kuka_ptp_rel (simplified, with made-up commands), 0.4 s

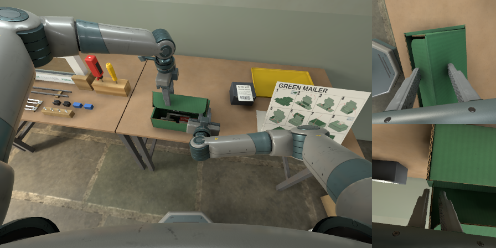R joints 48 24 -97 108 -24 -98 104, 628 -94 105, 93 -17 -34, 19 98 3, 20. L joints 91 21 -108 89 88 -71 -30, 648 73 173, 5 -1 -100, 99 -16 5, 58. Torso joints 807. Base. Head 0 56. Camera 126 0 739, 56 0 -83, 0 -100 0

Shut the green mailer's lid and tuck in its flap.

R: PTP_REL {A1 -2.66, A2 2.25, A3 -1.00, A4 11.98, A5 -4.23, A6 -9.39, A7 -3.80}
R: GRIP(20.2)
L: PTP_REL {A1 0.92, A2 0.06, A3 -1.45, A4 1.27, A5 -0.54, A6 1.37, A7 1.55}
L: GRIP(56.8)
SET_torso({t1 -1.8})
